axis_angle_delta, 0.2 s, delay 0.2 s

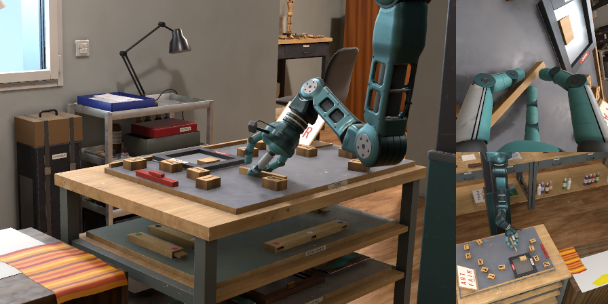R 483 -32 901, 69 3 -72, 40 -85 34, 26, tips 0 -21 152, 18 11 153, -18 11 152. Base. Camera -729 1382 1347, 66 -72 -22, -73 -68 3

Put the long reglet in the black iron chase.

position: 0.0 0.1 -0.3; rotation: -0.96 0.11 -0.25 0.1; gripper: 2.0; thumb: 0.0 0.7 0.0; index: 0.0 0.0 0.0; middle: 0.6 -0.4 0.0
base: 0.0 0.0 0.0
